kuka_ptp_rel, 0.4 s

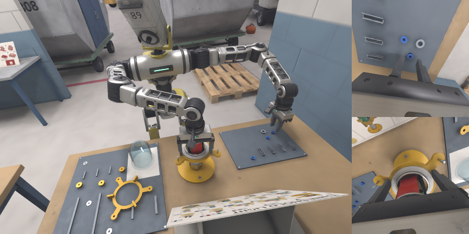R joints 100 -6 -105 58 -74 82 -110, 492 73 134, 0 0 -100, -14 -99 0, 107. L joints 102 87 -117 92 -90 75 -85, 363 514 47, 0 0 -100, -100 0 0, 32. Torso joints 369. Base. Camera 928 -24 676, -78 6 -63, 16 98 -10

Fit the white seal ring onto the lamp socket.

R: GRIP(110.0)
L: PTP_REL {A1 -3.82, A2 -1.76, A3 -1.66, A4 -1.90, A5 0.56, A6 -5.49, A7 -0.24}
